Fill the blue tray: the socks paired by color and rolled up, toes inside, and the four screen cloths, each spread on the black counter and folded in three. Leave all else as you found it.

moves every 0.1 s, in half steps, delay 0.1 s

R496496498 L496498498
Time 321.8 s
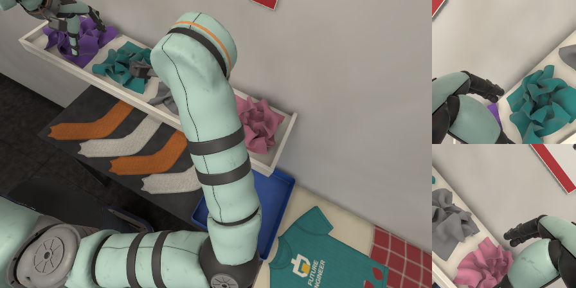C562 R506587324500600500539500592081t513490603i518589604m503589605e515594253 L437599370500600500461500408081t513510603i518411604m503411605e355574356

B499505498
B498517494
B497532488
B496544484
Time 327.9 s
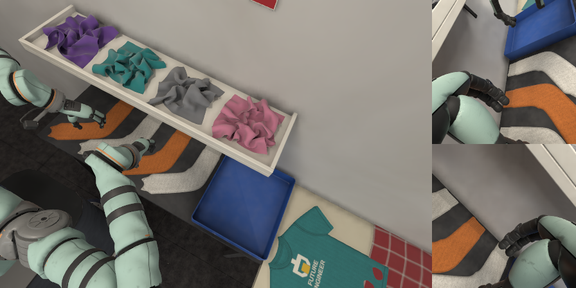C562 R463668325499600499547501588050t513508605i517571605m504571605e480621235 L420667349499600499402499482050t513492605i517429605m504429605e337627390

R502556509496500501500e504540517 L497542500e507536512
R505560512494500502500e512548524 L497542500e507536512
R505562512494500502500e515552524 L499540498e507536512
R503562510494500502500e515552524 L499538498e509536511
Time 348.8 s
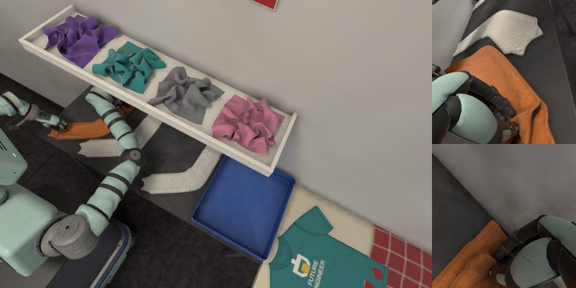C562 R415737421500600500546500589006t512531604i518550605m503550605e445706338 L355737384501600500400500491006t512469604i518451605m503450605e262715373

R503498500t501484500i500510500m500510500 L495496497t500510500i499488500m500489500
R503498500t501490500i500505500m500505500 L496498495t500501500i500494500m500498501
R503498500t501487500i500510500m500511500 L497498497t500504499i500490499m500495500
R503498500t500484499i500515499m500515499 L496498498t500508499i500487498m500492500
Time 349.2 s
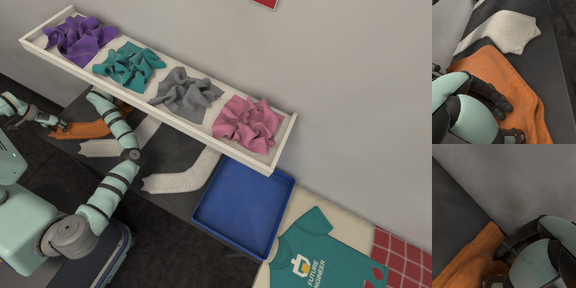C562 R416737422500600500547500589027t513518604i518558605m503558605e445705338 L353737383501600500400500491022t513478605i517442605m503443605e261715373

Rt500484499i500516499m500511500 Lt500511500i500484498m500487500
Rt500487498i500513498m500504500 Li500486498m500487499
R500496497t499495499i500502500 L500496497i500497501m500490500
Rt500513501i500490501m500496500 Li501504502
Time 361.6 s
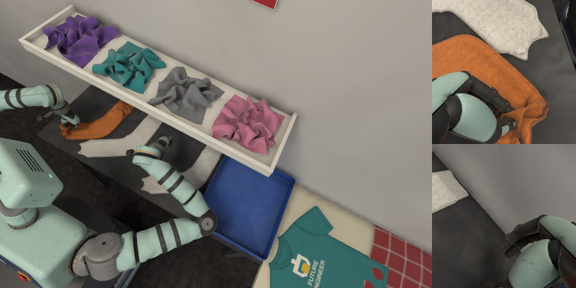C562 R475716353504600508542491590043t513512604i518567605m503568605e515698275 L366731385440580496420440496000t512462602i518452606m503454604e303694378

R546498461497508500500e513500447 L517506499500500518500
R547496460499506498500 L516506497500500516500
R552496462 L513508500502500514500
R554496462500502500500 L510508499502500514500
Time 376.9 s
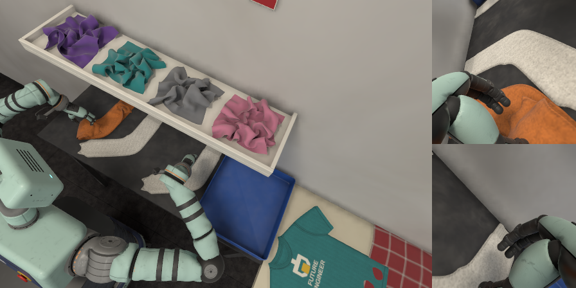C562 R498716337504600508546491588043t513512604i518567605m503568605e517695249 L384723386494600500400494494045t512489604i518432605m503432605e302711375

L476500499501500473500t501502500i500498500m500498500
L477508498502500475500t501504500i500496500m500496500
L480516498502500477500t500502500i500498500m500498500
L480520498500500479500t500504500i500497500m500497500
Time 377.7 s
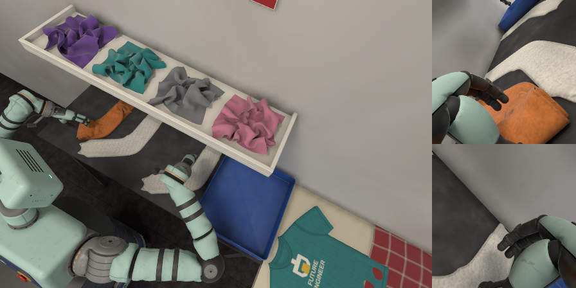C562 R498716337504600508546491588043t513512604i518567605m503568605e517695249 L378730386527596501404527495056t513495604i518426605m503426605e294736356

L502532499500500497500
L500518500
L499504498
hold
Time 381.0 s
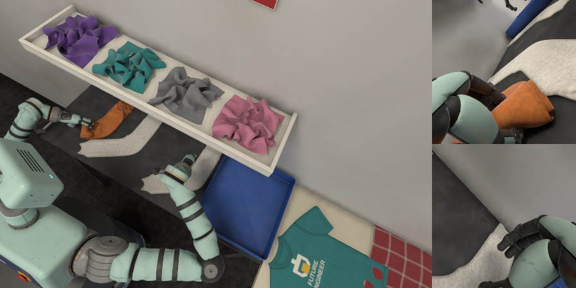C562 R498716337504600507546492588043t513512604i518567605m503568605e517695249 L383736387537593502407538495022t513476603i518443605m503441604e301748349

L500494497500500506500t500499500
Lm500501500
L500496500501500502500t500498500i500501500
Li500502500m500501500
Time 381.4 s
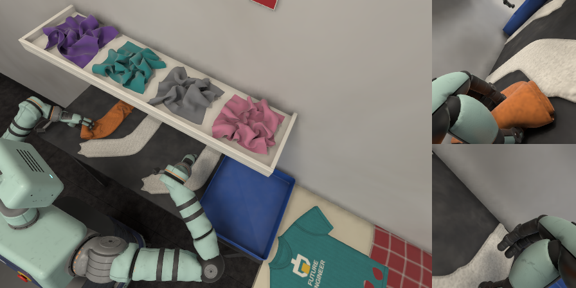C562 R498716337504600508546492588043t513512604i518567605m503568605e517695249 L383736387534594502406534495020t513475603i518443605m503441604e300746351

hold
Lm500501500
Lt500498500m500501500
Li500501500
L502492499498500510500m500501500
L504484499498500525500i500502500m500502500
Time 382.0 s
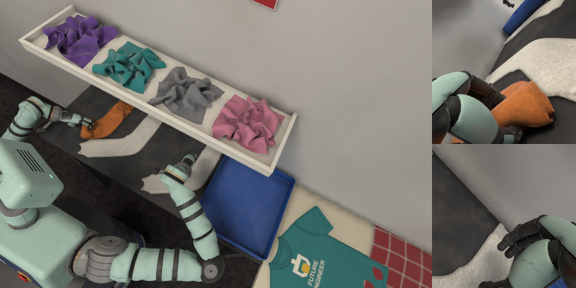C562 R498716337504600508546492588043t513512604i518567605m503568605e517695249 L383735387531595502405531495017t513473604i518445605m503443604e300744353

L506482498499500533500
L506480498499500533500t500498500e506430560
L504482499499500533500i500502500m500501500e514434554
L506486500499500530500m500501500e517438548
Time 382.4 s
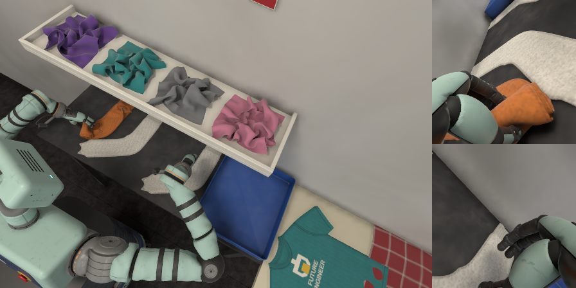C562 R498716337504600507546491588043t513512604i518567605m503568605e517695249 L384732387506600500400506494015t513472604i518446605m503444605e300728366

L507488499499500527500t500498499
L507490499499500527500i500502499m500502500
L506488498498500528500t500498499
L507488496498500528500t500498500
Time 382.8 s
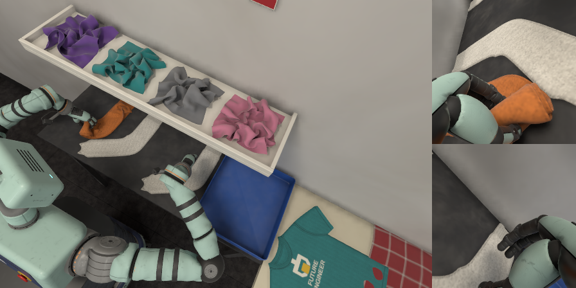C562 R498716337504600507546492588043t513512604i518567605m503568605e517695249 L385730387484599499401484494012t513472603i518448604m504446605e305715375

L507490499499500527500i500501500
L507490499499500527500
L504492499500500518500
L502494499i500502500m500501500
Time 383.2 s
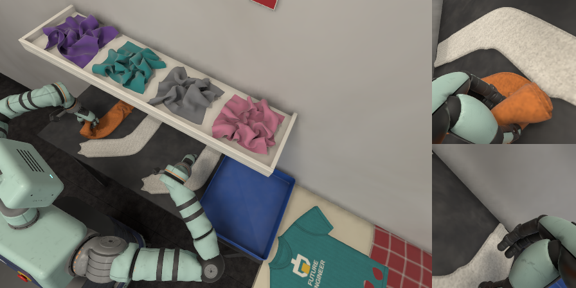C562 R498716337504600507546492588043t513512604i518567605m503568605e517695249 L386729387466594498406466494012t513471604i518447605m504446605e311705380

hold
Lt500498500
Lm500501500
L502496499498500504500t500497499i500502499
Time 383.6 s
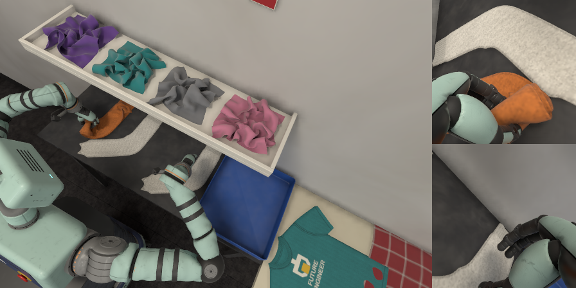C562 R498716337504600508546491588043t513512604i518567605m503568605e517695249 L386729387466594498406466494011t513471604i518448605m504447605e312705380

L506494498497500518500m500502500
L512490498499500530500
L514488498498500535500i500502500
L514488498500500537500
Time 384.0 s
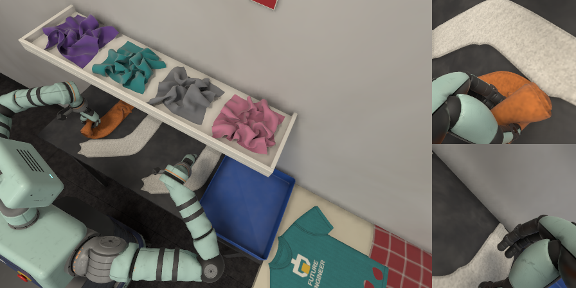C562 R498716337504600507546492588043t513512604i518567605m503568605e517695249 L388728387451587497413451495010t513471604i518448604m504448605e317700383

L513488500500500537500
L514490501499500533500
L517494501499498527500
L520498502499494524500
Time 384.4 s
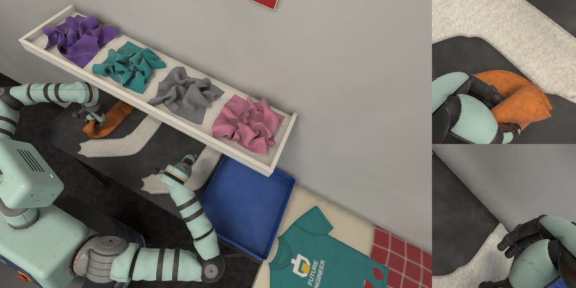C562 R498716337504600507546492588043t513512604i518567605m503568605e517695249 L391726387428569495431428495010t513471603i518449605m504448605e334687386

L521500500498492523500e557470499
L517500501500494518500e547472497
L508498501501498510500e529484497
hold
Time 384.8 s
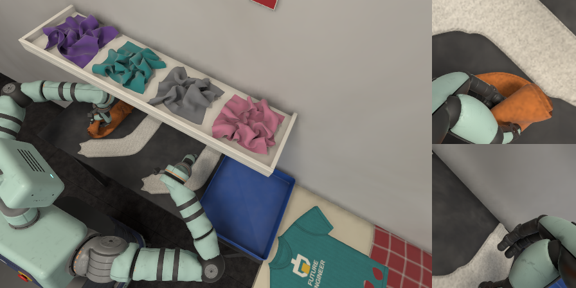C562 R498716337504600507546492588043t513512604i518567605m503568605e517695249 L394726388420559491442419493010t513471603i518449605m504448605e342682386

hold
hold
hold
L499498498502498499500
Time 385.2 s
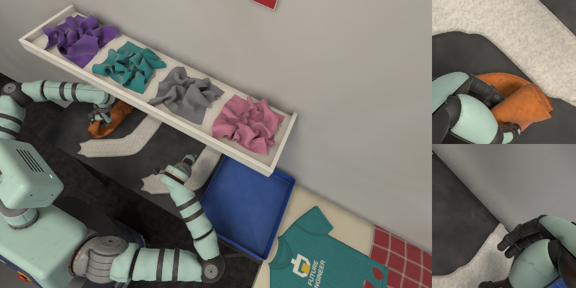C562 R498716337504600508546492588043t513512604i518567605m503568605e517695248 L394726388419559491442419494010t513471603i518449605m504448605e343681386

L506502500500492500500
L514506504500486500500
L517508504500482500500
L517508504500482500500
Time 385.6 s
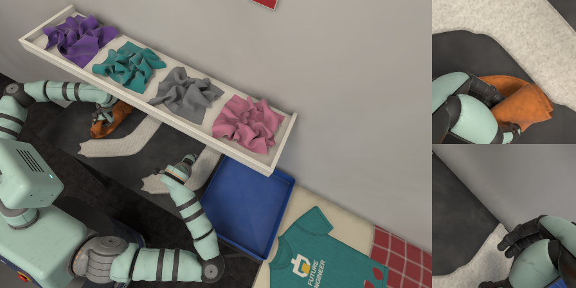C562 R498716337504600508546492588043t513512604i518567605m503568605e517695249 L397728388420558483443419488010t513471603i518449605m504448605e346682386

L515508508500480497500
L513508510502478496500
L512508511503478495500
L511506509503478495500
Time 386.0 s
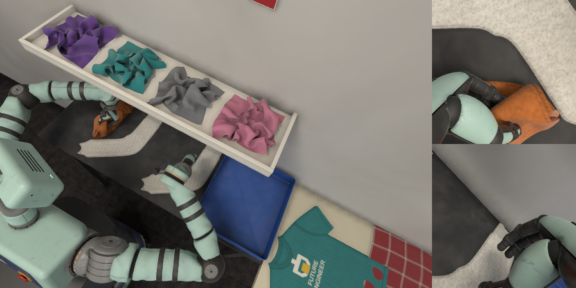C562 R498716337504600508546491588043t513512604i518567605m503568605e517695248 L401730390425560471444420478010t512471603i518449605m504448605e348683386

L508506509503482495500
L504506507503486495500
L502504506502486496500
L502504506502488496500t501497500
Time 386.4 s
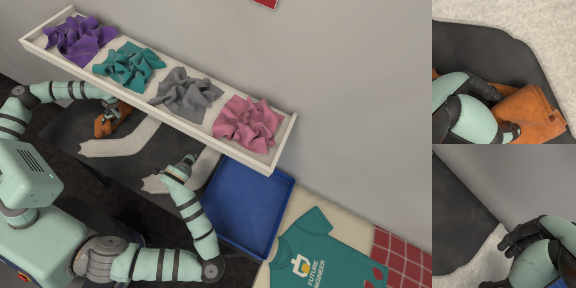C562 R498716337504600508546492588043t513512604i518567605m503568605e517695248 L403732392431563464444422470010t512471603i518449605m504448605e348684386

L500502503502492496500
hold
L499496498i499503499
Lt501496499
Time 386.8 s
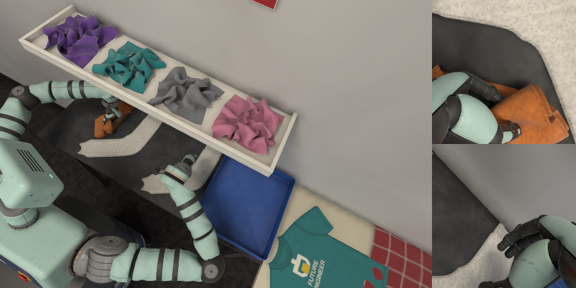C562 R498716337504600508546492588043t513512604i518567605m503568605e517695248 L404733392434564461445424467010t512470604i518449605m504448605e347685386

hold
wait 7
L498498501502498499500
L503498503502496496500t501499500i500502500
L503498503502496496500t501504500i500497500m500497500
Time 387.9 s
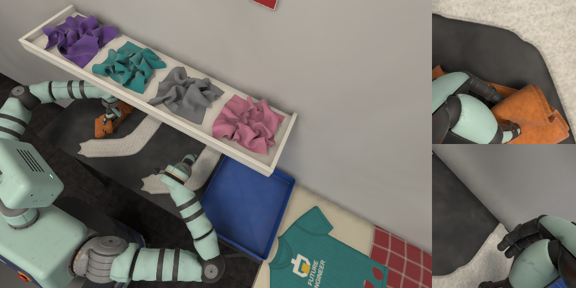C562 R498716337504600508546492588043t513512604i518567605m503568605e517695248 L404733393435565461444424466009t512470604i517449605m504448605e347685386

L503496503502496496500t500505500m500498500
L508494506505496493500t500510500i500492500m500493500
L511492509507496489500t500506500i501496500m500498500
L512492511508494488500t500507500i500494500m500495500
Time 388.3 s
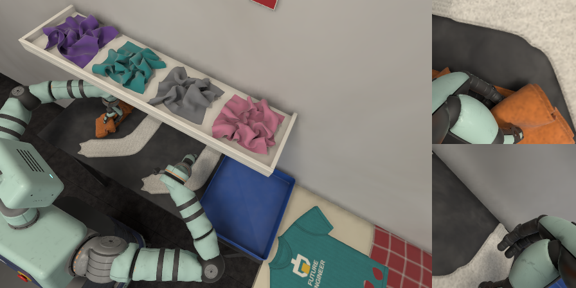C562 R498716337504600508546492588043t513512604i518567605m503568605e517695248 L406732394440570461441429462023t512478604i517443605m503443605e347686386

L511490509508494488500t500503500i500498500m500498500
L501482502511496483500t500506500i500495500m500494500e476512502
L491474495516498476500t500502500i500498500m500497500
L485472494518498475500t500506500i500494500m500493500
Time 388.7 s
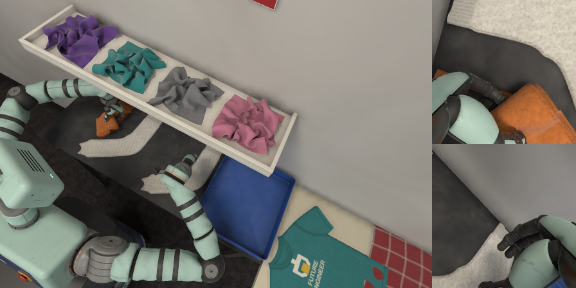C562 R498716337504600508546492588043t513512604i518567605m503568605e517695248 L408730396449579465436438455031t512482604i518439605m503439605e344687386

L485470494518498475500t500502500i500498500m500498500
L486472493516498476500t501507500i500493500m500493500
L488472492516498476500t501502500i500498500m500498500
L488472492516498476500t500507500i500493500m500493500
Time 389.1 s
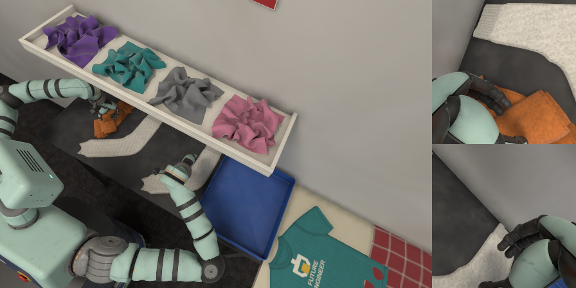C562 R498716337504600508546492588043t513512604i518567605m503568605e517695248 L406724395468592478425461446042t513488604i518433605m503433605e329687386

L486474493516498476500t500502500i500498500m500499500
L484482490516500476500t500507500i500493500m500493500
L481490487516500476500t500502500i500499500m500499500
L480494485515500477500t500507500i500494500m500493500
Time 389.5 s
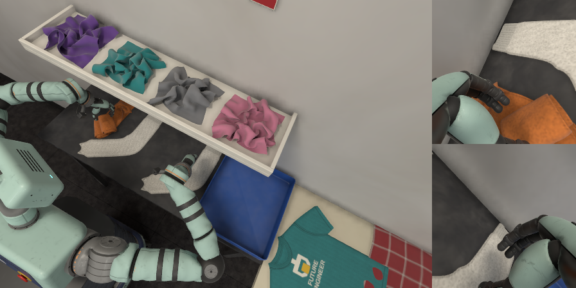C562 R498716337504600508546492588043t513512604i518567605m503568605e517695249 L403720393487599491421484442052t513493604i518428605m503428605e317688383

L480494485516500479500t500502500i500499500m500499500
L480494485518500477500t500507500i500493500m500493500
L480496485516500476500t500502500i500498500m500499500
L480496485515500477500t500507500i500493500m500494500
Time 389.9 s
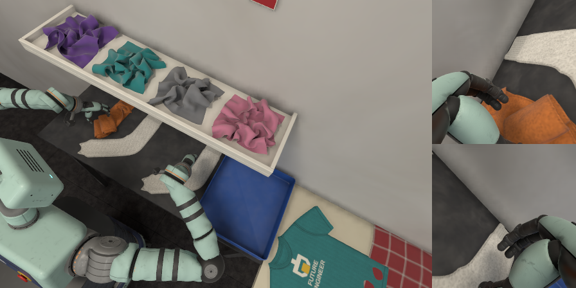C562 R498716337504600508546492588043t513512604i518567605m503568605e517695249 L400720391504600504420506441062t512498604i518423605m503423605e305690379

L481496487515500480500t500506500i500494500m500494500
L489496491510500487500t500506500
hold
hold
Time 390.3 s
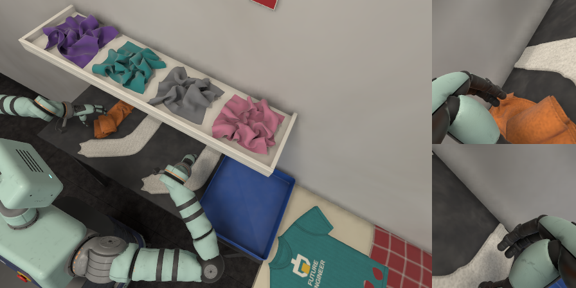C562 R498716337504600508546491588043t513512604i518567605m503568605e517695249 L398719389514598511421518442073t512504604i518417605m503418605e299691376

hold
L505510503502514499500t500496500i500503500m500503500
L511520509503530495500t500496501i500502500m500501500
L513524512504534492500t500493501i500504501m500502500
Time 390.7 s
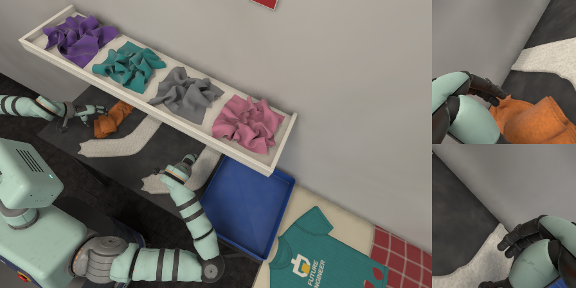C562 R498716337504600508546491588043t513512604i518567605m503568605e517695249 L399722390517598510415520451070t513502604i518419605m503419605e298694375

L513526512504532492500t500496500i500503500m500504500
L506530508504520492500t500497500i500504500m500505500
L500532500505506491500t500496499i500509499m500507500
L497534497505500491500i500508500
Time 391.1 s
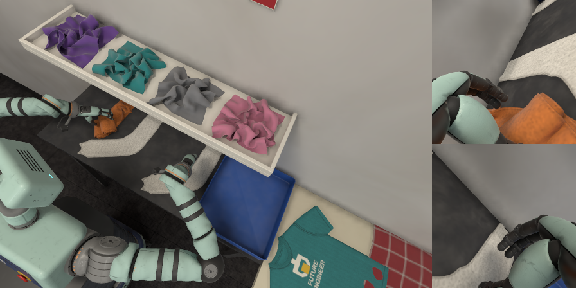C562 R498716337504600507546492588043t513512604i518567605m503568605e517695249 L401728392524597509410525465062t513498605i518423606m503423605e297698374

L496532495504500492500t500495500i500505500m500505500
L499520498t500495500i500505500m500505500
L503510500498500501500t500495500i500505500m500505500
L506506500498500504500t500496500m500505500
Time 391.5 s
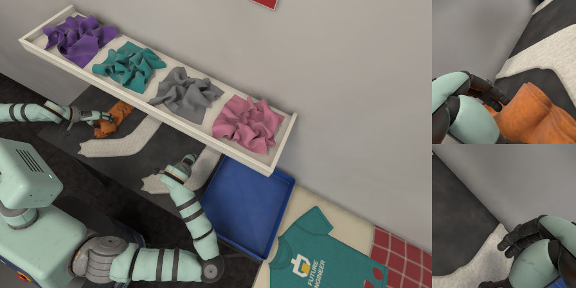C562 R498716337504600508546491588043t513512604i518567605m503568605e517695249 L401734392528595511411530466050t513493605i518431605m503429605e295704372

L506504500498500504500t500494500i500505500m500505500
L504502502502498499500i500505500m500505500
L504502502504498492500t501493500i500505500m500505500
L503502500504500489500t500494500i500506500m500505500
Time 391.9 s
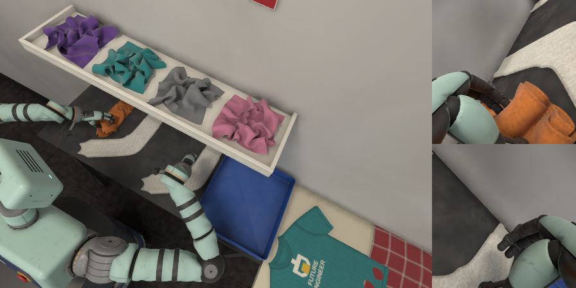C562 R498716337504600508546492588043t513512604i518567605m503568605e517695249 L402735393527596511411529465039t512487604i518437605m503435605e296704373

L503502500504500489500t500494500i500506500m500505500
L503504500505500488500t500494500i500506500m500505500e497530490
L503504500504500489500t500497500m500505500
L501502502502500493500t501497501m500505500
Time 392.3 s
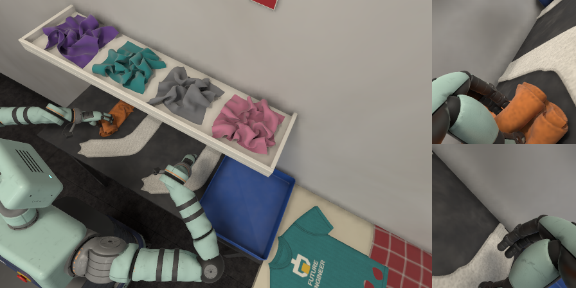C562 R498716337504600508546491588043t513512604i518567605m503568605e517695249 L403735393535592514414538466024t512479604i518444606m503441605e295709370

Lt501498501m500504500
Lt500501500i500502499m500501499
Lt500497499i500506499m500503499
Lt500496499i500507499
hold
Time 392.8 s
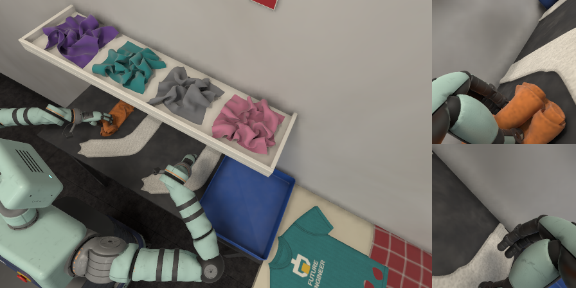C562 R498716337504600508546492588043t513512604i518567605m503568605e517695249 L404735393536592514414539467018t513476604i518447605m503445605e295710370

hold
Lm500502500
Lt501500500
Lt500501500m500501500
Li500501500
hold
Lt500501501
hold
Lt500498500i500503499m500501500
Lt500497500i500504499m500502500
L500498500502500499500t500496499
Li500504499
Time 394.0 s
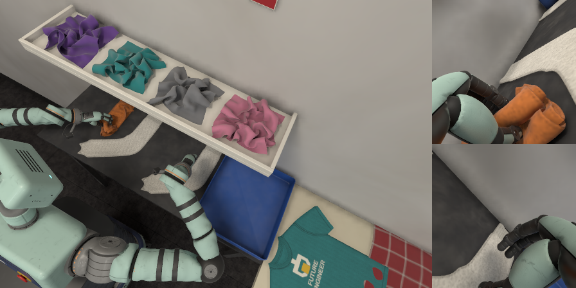C562 R498716337504600508546491588043t513512604i518567605m503568605e517695249 L404735393537592515414540467012t513474604i518450605m503448605e294710370

L499496498i500504499m500502499
L499496498500500497500
L499494498500500503500
L499490498494502515500
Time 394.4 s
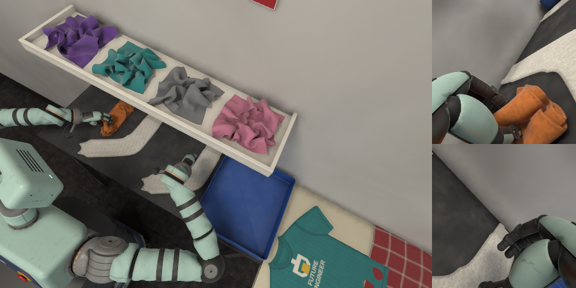C562 R498716337504600508546492588043t513512604i518567605m503568605e517695249 L404735393537592515414539467011t513473604i518451605m503448605e295710370

L499486498491502523500
L499484498491502526500
L500484497491504526500
L499484498491504526500
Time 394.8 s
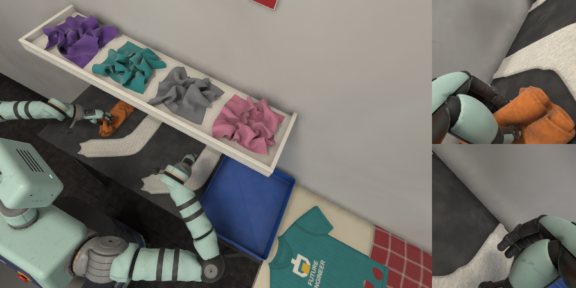C562 R498716337504600507546492588043t513512604i518567605m503568605e517695249 L403733393519598507408520467011t513473604i518451605m503449605e300702375

L499484498491502526500
L500486497490502529500
L500490497489502533500
L502490499489502533500
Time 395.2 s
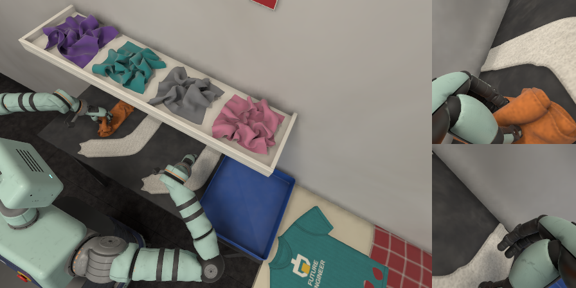C562 R498716337504600507546491588043t513512604i518567605m503568605e517695249 L403731393500600500405500467011t512473604i518451605m503449605e306697379

L500490500489502533500
L499490498490502535500m500501500
L500490497490502535500
L502490499489502533500i499503499
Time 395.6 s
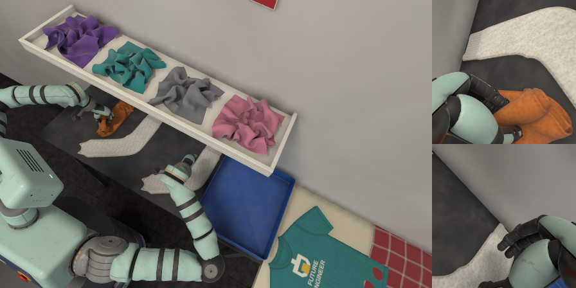C562 R498716337504600507546492588043t513512604i518567605m503568605e517695249 L402729392474596492408473470010t512473604i518451605m503449605e317691384

L502492499490502532500t501497499
L502494499492502531500
L503496500492502531500
L503498500493500529500m500501500
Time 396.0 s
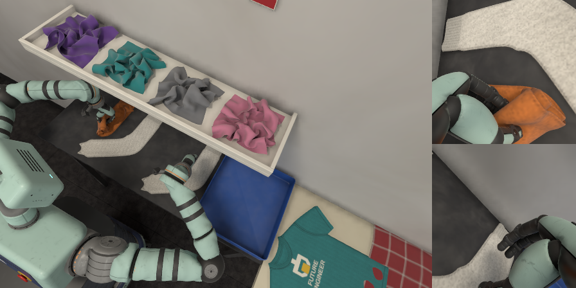C562 R498716337504600507546492588043t513512604i518567605m503568605e517695249 L402728392452586485418449475010t513473604i517452605m503449605e329686386

L503498500492500528500
L503498500490502529500
L502498499492502531500
L502498499493502529500
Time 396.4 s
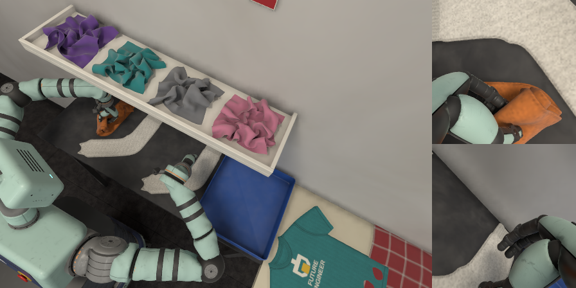C562 R498716337504600507546492588043t513512604i518567605m503568605e517695249 L402728393433572480431430480010t513473604i517452605m503449605e341682386

L502496499495502522500
L500496500498500510500
hold
L496498498500500500500
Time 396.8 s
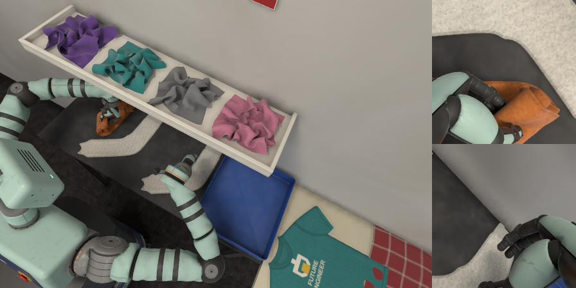C562 R498716337504600508546492588043t513512604i518567605m503568605e517695249 L403728393424562478441421483010t513473604i517452605m503449605e349679385

hold
hold
L483500496500502500500
L467500491500504500500
L461500491500504500500
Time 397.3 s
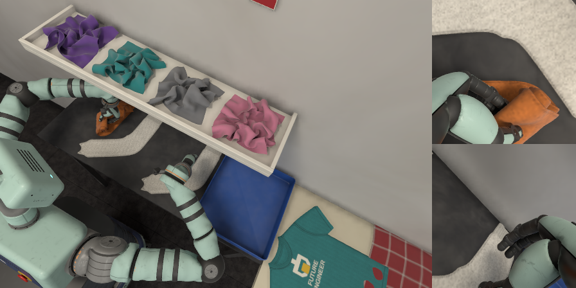C562 R498716337504600508546492588043t513512604i518567605m503568605e517695248 L401728392424561478441421483010t513473604i517452605m503449605e348679385

L461500491500504500500
L461502491500504500500
L461502491500504500500
L461500491500504500500
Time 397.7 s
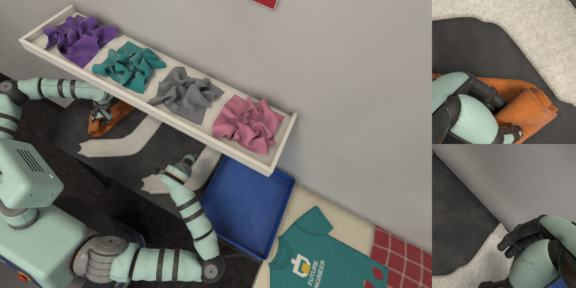C562 R498716337504600508546492588043t513512604i518567605m503568605e517695248 L393729390424562481440421485010t513473604i517452605m503449605e340679386

L463500490500504500500
L464502491498504501500
L462502492498506501500
L461502494
